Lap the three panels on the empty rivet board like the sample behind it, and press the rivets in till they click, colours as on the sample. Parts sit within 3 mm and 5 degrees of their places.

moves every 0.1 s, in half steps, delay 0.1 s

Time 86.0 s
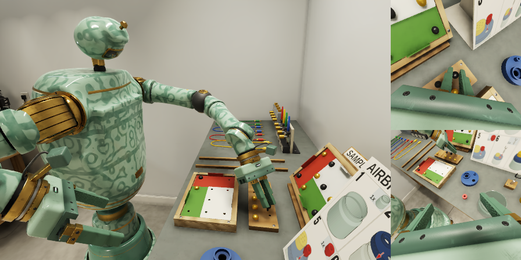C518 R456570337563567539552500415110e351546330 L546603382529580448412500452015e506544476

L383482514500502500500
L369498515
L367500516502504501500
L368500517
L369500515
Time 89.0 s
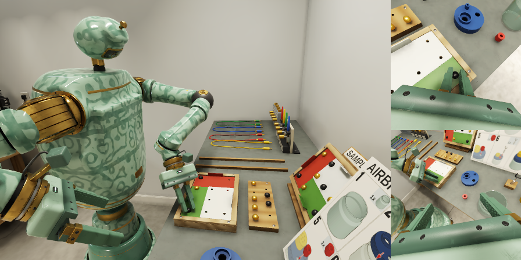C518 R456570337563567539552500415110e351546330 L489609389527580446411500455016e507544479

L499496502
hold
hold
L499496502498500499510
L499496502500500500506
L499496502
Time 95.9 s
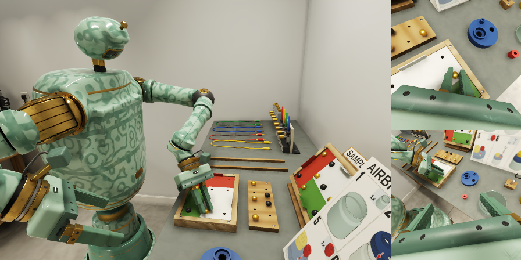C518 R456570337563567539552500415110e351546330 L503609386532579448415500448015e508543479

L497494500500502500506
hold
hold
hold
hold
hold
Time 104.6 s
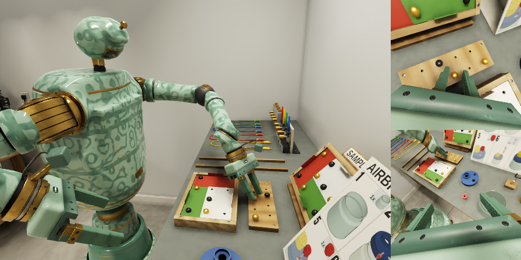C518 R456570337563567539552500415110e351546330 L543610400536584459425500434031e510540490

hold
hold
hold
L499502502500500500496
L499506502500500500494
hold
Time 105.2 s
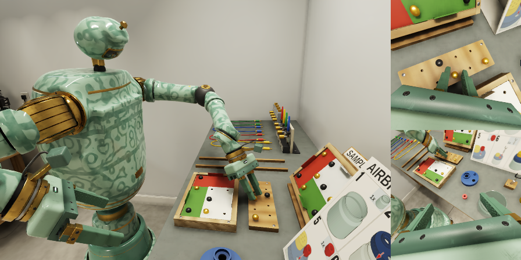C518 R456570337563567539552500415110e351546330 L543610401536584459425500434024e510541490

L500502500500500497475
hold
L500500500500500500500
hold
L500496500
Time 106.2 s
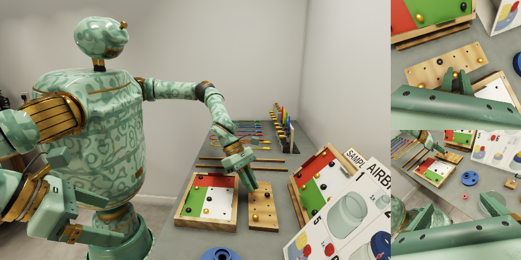C518 R456570337563567539552500415110e351546330 L540602402537584459425500433016e511537492

L387484547
L379500551e501484534
L386506549e499488520
L418518534
L455528518
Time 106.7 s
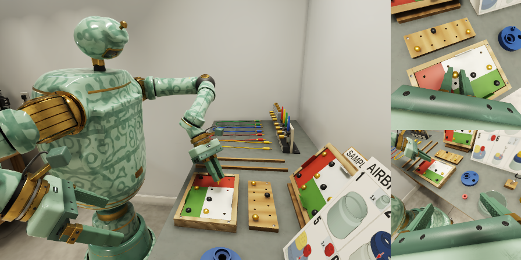C518 R456570337563567539552500415110e351546330 L513599414537583459425501434016e512531502

L484524507
hold
L497502500
hold
hold
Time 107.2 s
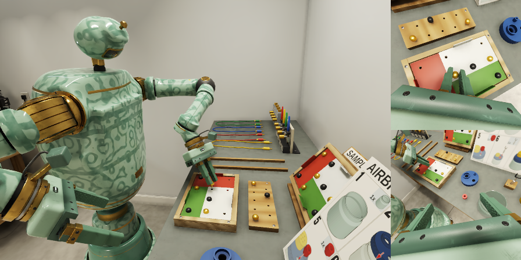C518 R456570337563567539552500415110e351546330 L510603415537584459425500433016e511533502

L500504500
L499510502
L499514502
L499514502
L500514500
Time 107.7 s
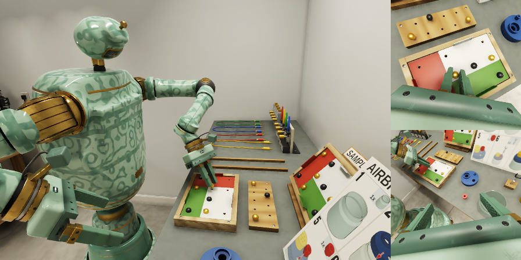C518 R456570337563567539552500415110e351546330 L510605415537584459425500434016e511534501

L500512500
hold
hold
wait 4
L499498502
hold
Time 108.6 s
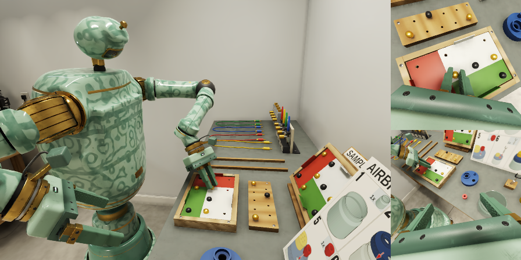C518 R456570337563567539552500415110e351546330 L510607415537584459425500434016e511536501

hold
hold
L500508500
L500520500
L500526497
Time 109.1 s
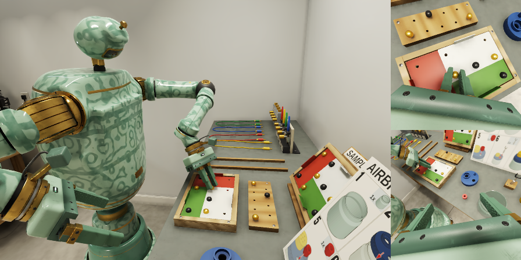C518 R456570337563567539552500415110e351546330 L510608415537584459425500433016e511537501

L500528500
L500522500
L498512499
L498504499
L497496500
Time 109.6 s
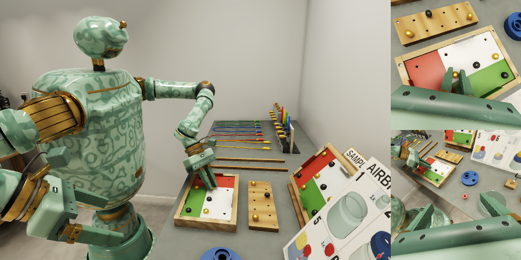C518 R456570337563567539552500415110e351546330 L510609415537583459425501433016e511538501

L497494500
hold
hold
hold
L498496499500500500510
L498496499500500500506
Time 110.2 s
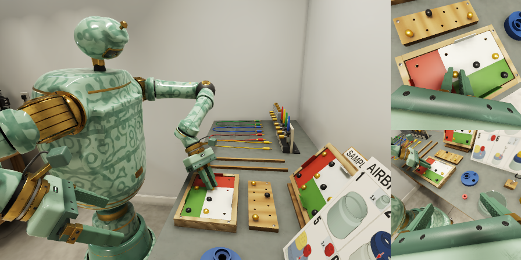C518 R456570337563567539552500415110e351546330 L510608415537584460425501433015e511537501

L500496500
L503482503500500500503
L513466503500498500506e502472507
L551464510500492500500e501470521
L595476520500486500500e499480533
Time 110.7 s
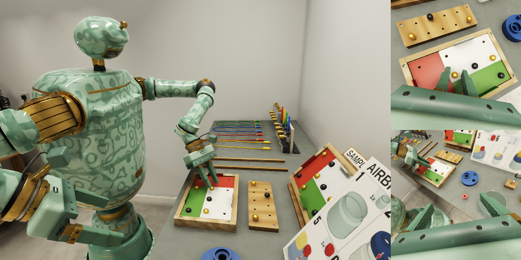C518 R456570337563567539552500415110e351546330 L511604415537584460426501433027e511534502

L622490527500480500500e499492533
L631500529498480499503e498502524
L624512525498482499500
L608524523498484499500
L567538516500490500500
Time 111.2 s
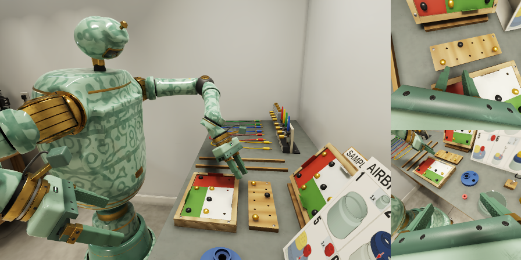C518 R456570337563567539552500415110e351546330 L540602421542584465437500423030e511533508

L529540505
L504528501
L499510502500498497500
L499500502
hold
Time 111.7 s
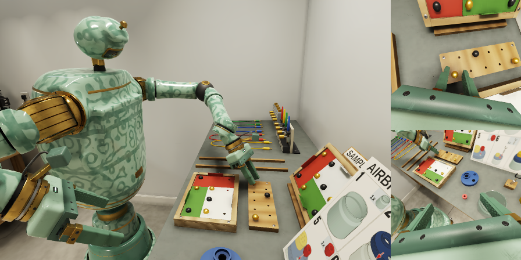C518 R456570337563567539552500415110e351546330 L549609423544584467440500420030e511538507

L500500500500500500497
L500504500
L501506498
L500506500
L500502500500500500473
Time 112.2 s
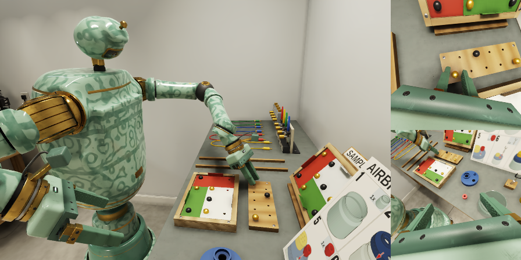C518 R456570337563567539552500415110e351546330 L549610423545583467441500420027e511539507

hold
hold
hold
L498496499
L498480499
L496460502
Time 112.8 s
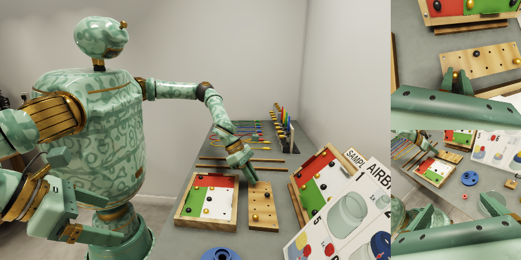C518 R456570337563567539552500415110e351546330 L549610423545583467441500420015e511539507

L473444511
L444442522e499452533
L412462532
L396492537500500503500
L421520528
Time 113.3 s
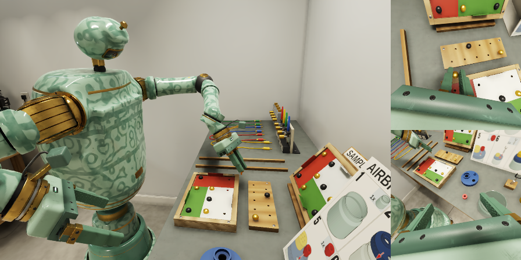C518 R456570337563567539552500415110e351546330 L536599428545583467441500420015e511530513

L459534516
L486528504
hold
hold
hold
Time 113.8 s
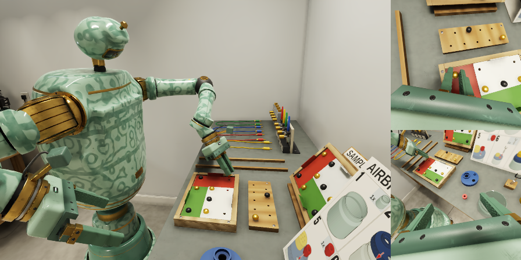C518 R456570337563567539552500415110e351546330 L528604430544584467441500419015e510533516

L500504500
L500510500
L500514500
L500514500
L499514502
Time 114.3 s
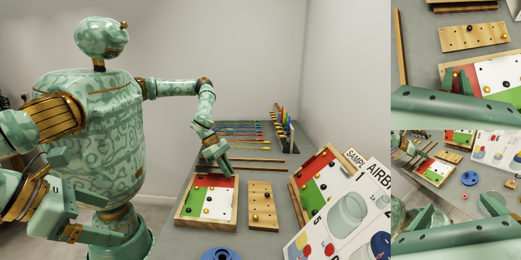C518 R456570337563567539552500415110e351546330 L528606430544584467441500420015e510535516

L499512502
hold
hold
hold
L500508500
L501520498
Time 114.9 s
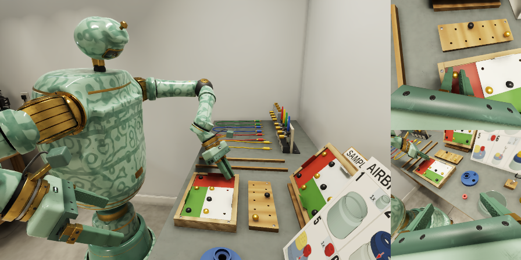C518 R456570337563567539552500415110e351546330 L528608430544584467441500419015e510536515

L501526498e499512492
L500528500
L500522500
L500512500
L500504500
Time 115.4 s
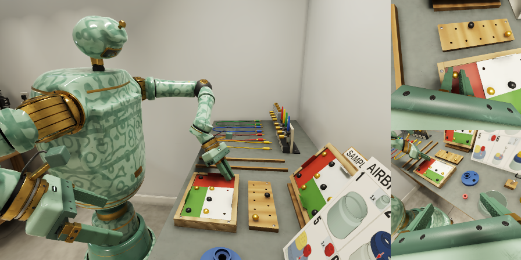C518 R455570337564567539552500415110e351546330 L528610430545583467441500419015e510537515

L499496502
hold
L498494499
hold
hold
L498494499498502499510
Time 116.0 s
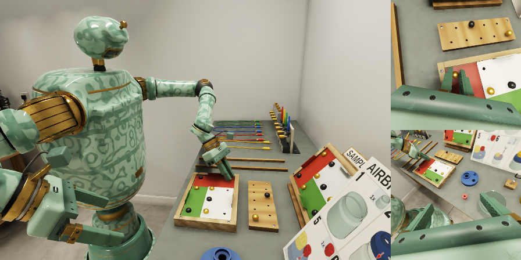C518 R456570337563567539552500415110e351546330 L528610430544584468441500419015e510537515

L498494499498502499506
L499496502500500500500
L502482501500500500503
L507466495500500500506
L534462468500504497500
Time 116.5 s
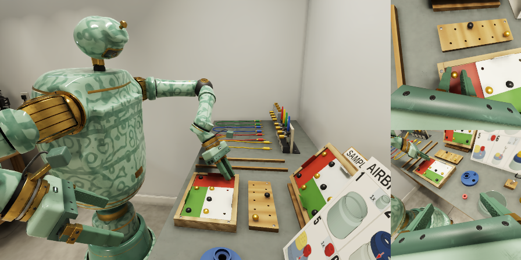C518 R456570337563567539552500415110e351546330 L528608430544583467440500420024e510536515

L562470439498508496500
L585482417497512495500e509498435
L593496411495514496500e506510425
L590512414495514496500e502524422
L578524426495512496503
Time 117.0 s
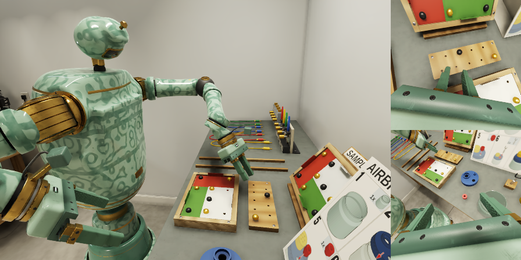C518 R456570337563567539552500415110e351546330 L544602415543582462434500425027e511534503

L548536454
L520538478498502496500
L504526495
L500510500
hold
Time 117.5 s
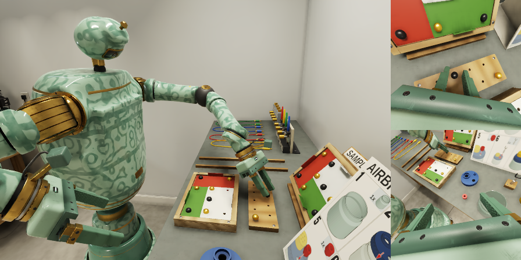C518 R456570337563567539552500415110e351546330 L555609404543580458430500428030e510541491

hold
L499506502499502502497
L497508500499502502495
L499508502500500500500
L500502500500500500475
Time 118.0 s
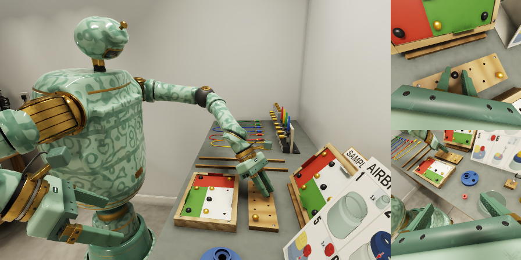C518 R456570337563567539552500415110e351546330 L555610404542580458430500429025e510542492

hold
L500500500500500500500
hold
L500496500
L500482500
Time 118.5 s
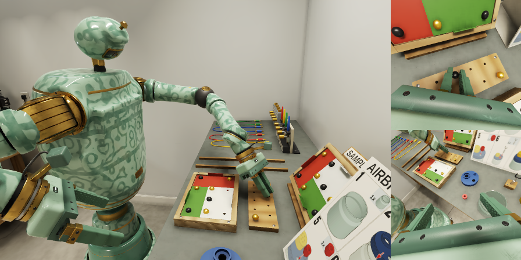C518 R456570337563567539552500415110e351546330 L555611404543580458430500429016e510543492

L496464502
L478446505
L454438512
L421456521
L394482530
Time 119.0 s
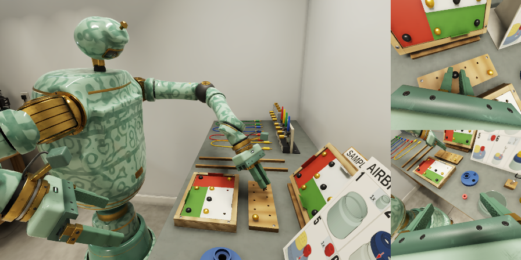C518 R456570337563567539552500415110e351546330 L551601405543580458430500429016e511536495

L380500531e500482531
L388506530
L422518520
L458528510
L485522503
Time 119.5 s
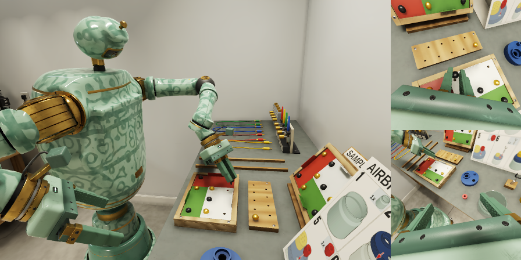C518 R455570337563567539552500415110e351546330 L525600411543580457430500429016e511533502

hold
hold
L499500502
hold
hold
L500500500
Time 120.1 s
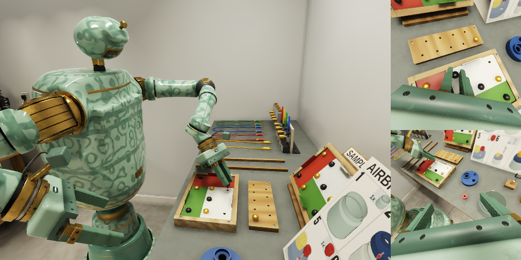C518 R456570337563567539552500415110e351546330 L523603412543580458430500429016e511535502

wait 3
L499504502
L499510502
L499514502
L500514500
L500514500
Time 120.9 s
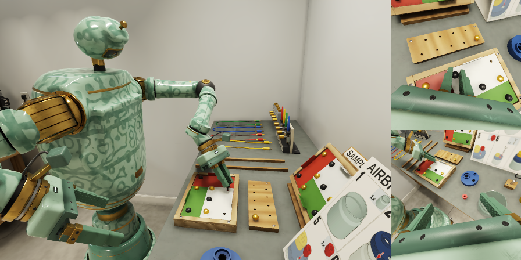C518 R456570337563567539552500415110e351546330 L523605412543580458430500429016e511536502

L500512500
hold
hold
hold
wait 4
L500508500
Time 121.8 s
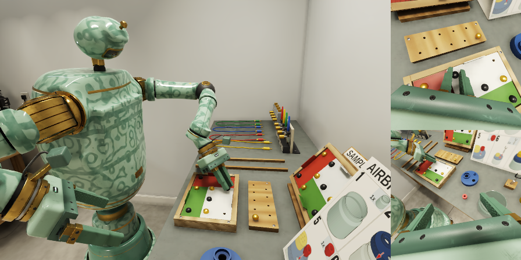C518 R456570337563567539552500415110e351546330 L523607412543580458430500429016e511538502

L500518500
L498526499
L501528498
L500522500
L500512500
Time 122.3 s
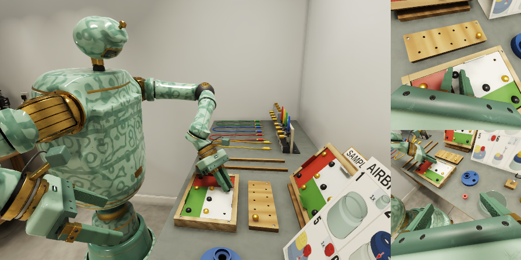C518 R455570337564567539552500415110e351546330 L523609412544579457430500429016e511540502

L500504500e502490494
L500496500e502486494
L500494500e501490496
Le500498500
hold
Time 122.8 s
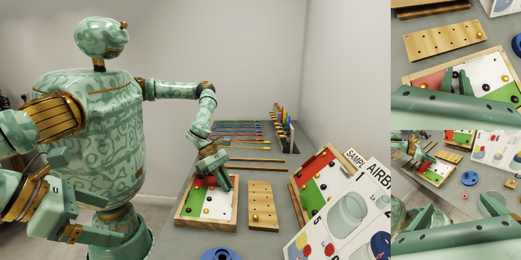C518 R456570337563567539552500415110e351546330 L523609412542580458430500429016e511538501

hold
L500496500500500500510
L500496500500500500506
hold
hold
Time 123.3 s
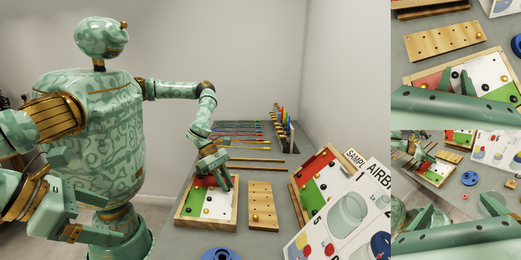C518 R456570337563567539552500415110e351546330 L523608412542580458430500429021e511538501

L500498500500500500503
L500482497
L503468490500500500505
L518466458498506499500
L536474421498512499500
L547488394498516499500
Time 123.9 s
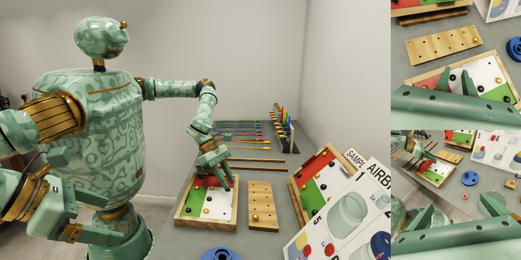C518 R456570337563567539552500415110e351546330 L525603408542580457429500430028e511535499

L550498384498518499500
L547512391497518497500
L541524407497514497503
L525536443497508497500
L510536475
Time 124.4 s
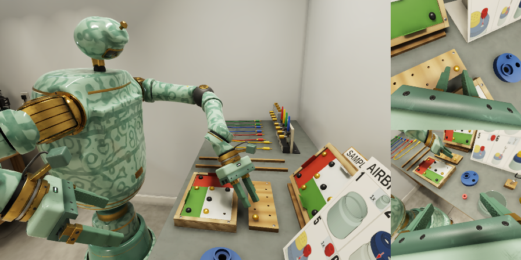C518 R456570337563567539552500415110e351546330 L537604382536579451419500441031e507540477

L504524495498502499500
hold
L499502502
hold
hold
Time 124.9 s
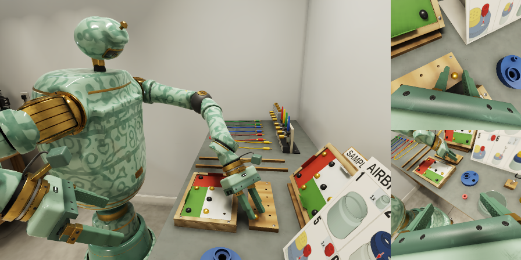C518 R456570337563567539552500415110e351546330 L538609378535579450418500442031e505545474

hold
L500502500500500500496
L499506502500500500494
L499506502
L500502503500500500475
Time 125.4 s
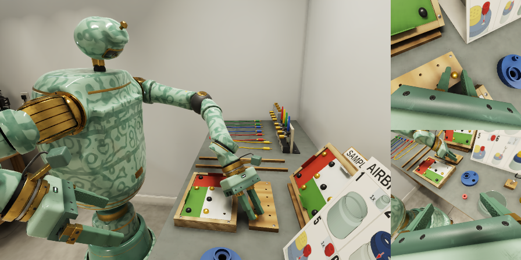C518 R456570337563567539552500415110e351546330 L538611379535579450418500442025e505545474

L500500500
hold
hold
L500496500
L500480500e503480500
L496462502
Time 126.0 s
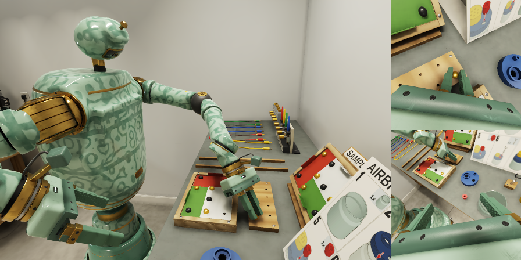C518 R456570337563567539552500415110e351546330 L538610379535579450418500442016e505545474

L472446506
L446442510
L412458516
L395486518
L418514516
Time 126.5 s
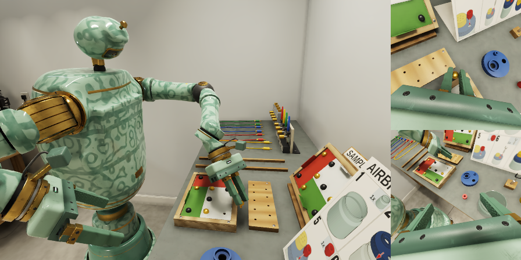C518 R456570337563567539552500415110e351546330 L525599381536579449418500442015e508536478

L455528508
L483522502
L494508501
hold
L499500502
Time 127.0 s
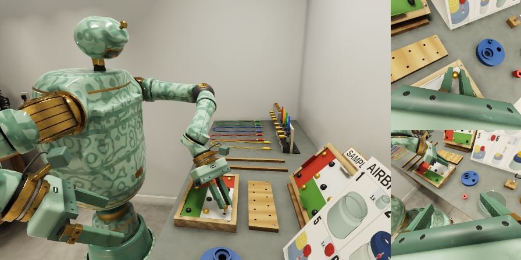C518 R456570337563567539552500415110e351546330 L516603382535579450418500442015e508537478

hold
hold
L499504502
L497510500
L497514500
L499514502
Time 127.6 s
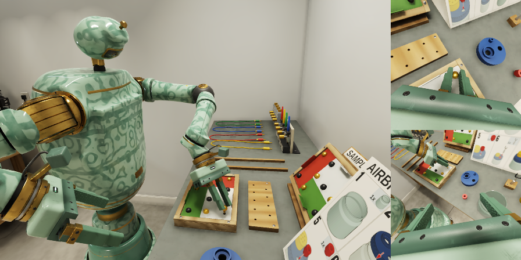C518 R456570337563567539552500415110e351546330 L516604382535579450418500442015e508538478

L499514502
L500512500
hold
L500502500
hold
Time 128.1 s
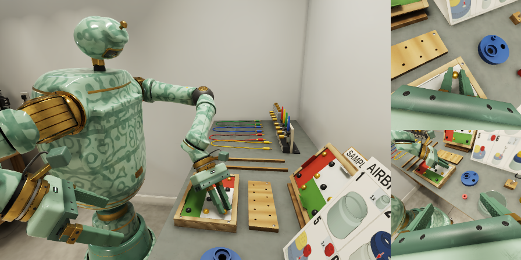C518 R456570337563567539552500415110e351546330 L516607382535579450418500442015e507541478

hold
L500508500
L500518500
L501524498
L501530498
L501524498e496506492
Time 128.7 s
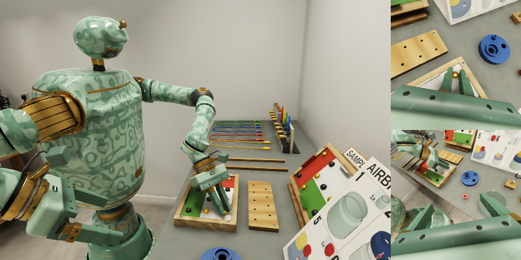C518 R455570337564567539552500415110e351546330 L516609383536578449418500442015e507542478

L501514498
L500504500
L500498500
L500496500
hold
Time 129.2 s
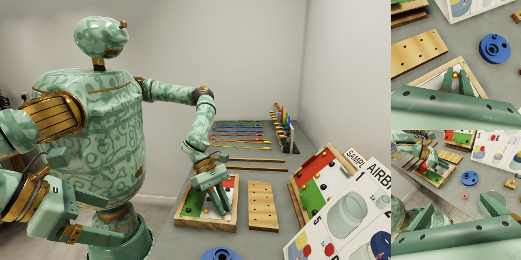C518 R456570337563567539552500415110e351546330 L516609383535579450418500443015e507541477

hold
L498496499498500499510
L500496500498500499506
L499498502
hold
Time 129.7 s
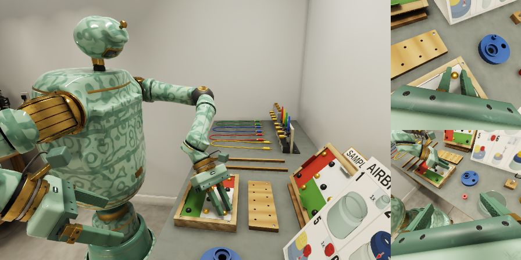C518 R456570337563567539552500415110e351546330 L516608382536578449418500443022e507541477

L499492502500500500506
L500478500
L497456507502498501516
L490434522
L477426548502498501512
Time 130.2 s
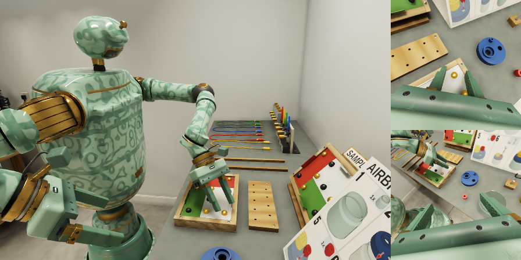C518 R456570337563567539552500415110e351546330 L516602383536579450419500442044e508538478

L461436577503496503500
L452448598503496503511e512442568
L449454605504496501500
L449456601505496504510
L452458595505494504500
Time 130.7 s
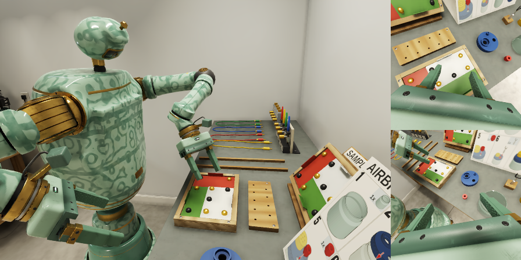C518 R456570337563567539552500415110e351546330 L505587405537580452420500439077e511523493

L461466579505496504503
L473478555
L485488531503498503500
hold
hold
